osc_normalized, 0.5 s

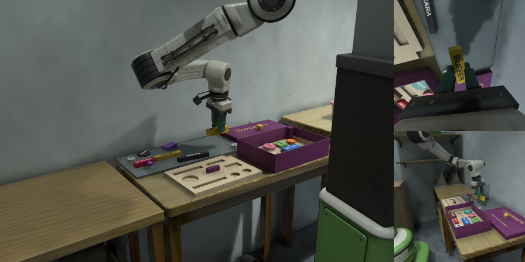R 731 -36 96, 21 -8 -98, 96 23 18, 26. Base. Camera -523 523 535, 89 -33 -31, -36 -93 -2

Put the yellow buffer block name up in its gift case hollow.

[-0.544, -0.409, 0.079, 0.000, 0.000, 0.000, 0.51, 0.000, 0.000, 0.000]
